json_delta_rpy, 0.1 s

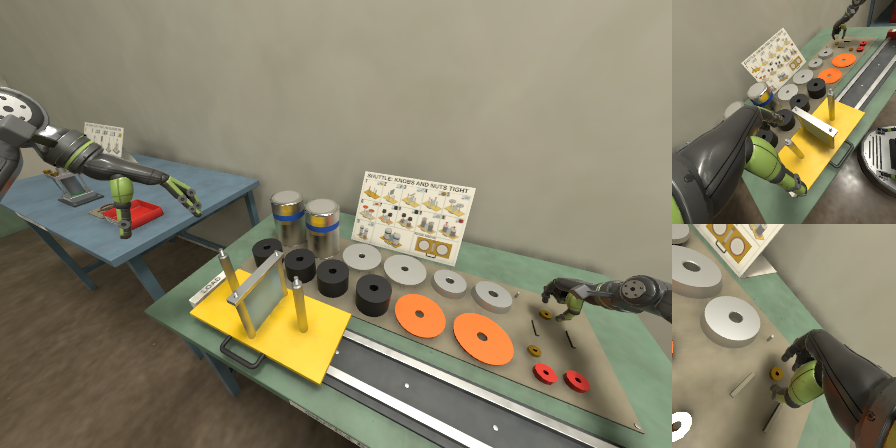R 499 -614 61, 2 0 -100, 99 -12 2, 26, tips 15 18 124, 15 75 125, 6 43 74, -10 40 67, -21 39 60. L 475 333 374, -19 -15 -97, -64 77 1, 96, tips 15 12 123, 21 -106 124, 4 -106 125, -13 -107 122, -28 -104 102. Base. Head 0 34. Camera 113 -5 616, 82 0 -57, 0 -100 0

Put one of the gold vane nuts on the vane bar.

{"base": {"forward": 4.4, "left": -8.1, "turn_left": 0.0}}
